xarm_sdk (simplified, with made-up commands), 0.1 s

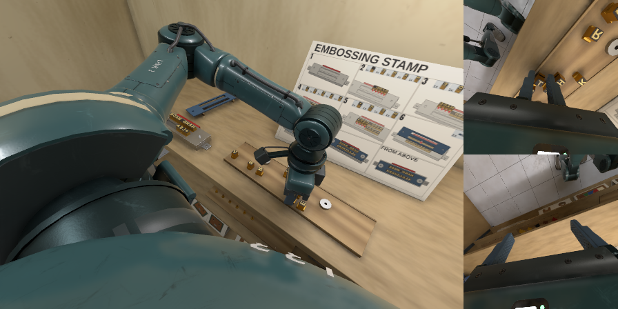R 260 -404 257, 0 0 -100, 0 100 0, 110. L 352 157 32, 0 0 -100, 85 52 0, 24. Base. Head 49 47. Camera 81 61 442, 45 52 -73, 76 -65 0
right.set_servo_cartesian([259.9, -404.4, 257.0, -180.0, 0.0, -180.0])
right.set_gripper_position(850)
left.set_servo_cartesian([351.8, 156.8, 32.2, -179.9, 0.2, 121.4])
left.set_gripper_position(184)
base.move(0.0, 0.0, 0.0)
head.move(49.3, 46.8)

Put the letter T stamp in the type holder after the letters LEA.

left.set_servo_cartesian([351.8, 156.7, 32.3, -179.8, -0.3, 121.4])
left.set_gripper_position(0)
base.move(-0.1, 0.1, 0.0)
